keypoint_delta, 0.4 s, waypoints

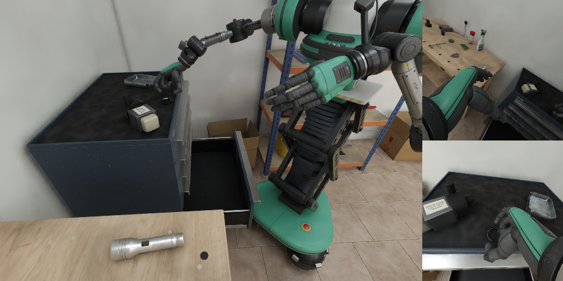R -189 364 817, -13 88 -45, -96 0 27, 35, tips 15 13 111, 15 81 112, 6 44 74, -10 40 66, -21 39 60. L 159 197 463, -69 53 50, 60 2 80, 96, tips 15 12 123, 21 -106 124, 4 -106 125, -13 -107 122, -28 -104 102. Camera 1373, -1 60 80, 100 2 0

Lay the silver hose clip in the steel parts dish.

R505541499454499502477500530t500500500i500500500m500500500r500500500l500500500 L500500500
